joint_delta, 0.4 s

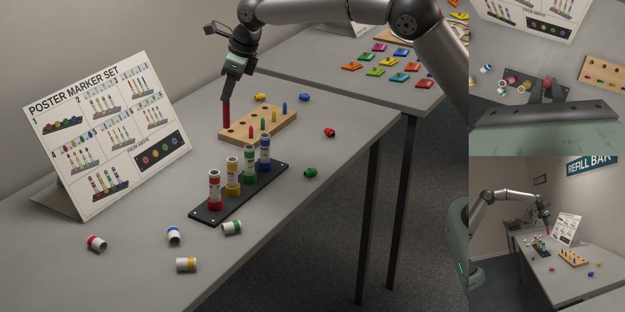R joints 11 34 -16 71 15 60 -19, 667 -220 1015, 30 -5 -95, -16 -99 1, 17. Torso joints 430. Base. Camera 529 1259 1712, 7 -86 -51, -100 -7 -1

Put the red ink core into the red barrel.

R439471535539483488487484 B500500500
